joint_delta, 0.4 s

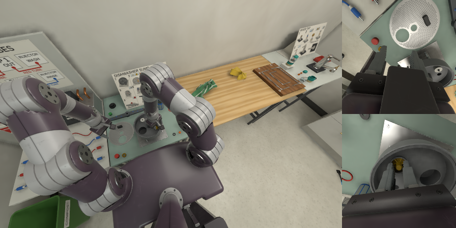R joints -27 31 31 106 -2 11 -1, 354 -42 949, 0 0 -100, -49 87 -1, 22. L joints 9 23 22 114 0 21 34, 384 241 1020, -1 0 -100, 69 -72 0, 56. Torso joints 830. Base. Camera 6 -22 1689, 47 -18 -86, -36 -93 0

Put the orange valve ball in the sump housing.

R542369479599504554524500 L360471518539496472438486 B500500500
